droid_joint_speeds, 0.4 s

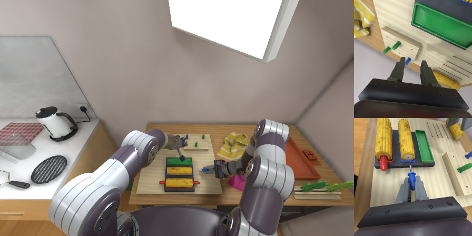R joints 27 56 19 110 -95 -47 148, 383 -171 69, 22 71 -67, 95 0 31, 16. L joints -24 12 76 57 83 4 -50, 519 -29 138, 50 -29 -82, -5 93 -36, 41. Torso joints 831. Base. Camera 25 -1 851, 72 1 -69, 1 -100 0

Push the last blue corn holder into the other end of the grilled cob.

[0.00, 0.00, 0.00, 0.00, 0.00, 0.00, 0.00, 1.00, 0.11, 0.66, -0.01, -0.97, -0.52, 0.19, -0.61, 0.59, 0.000, 0.000, 0.000, 0.000]
